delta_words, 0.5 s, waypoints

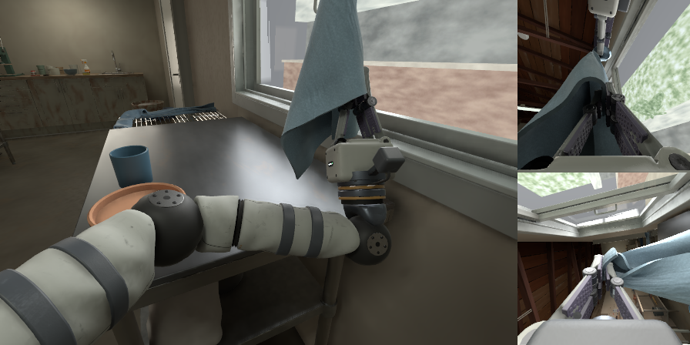R 134 -151 409, -21 -13 97, -20 98 9, 3. L 142 38 393, -4 -86 50, 100 1 9, 3. Head 21 25. Camera 284, 0 43 90, 100 0 0

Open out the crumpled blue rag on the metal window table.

R right 0 tipaway 0 close 3 L right 17 up 4 near 10 tipnear 2 cw 17 tipright 8 close 3
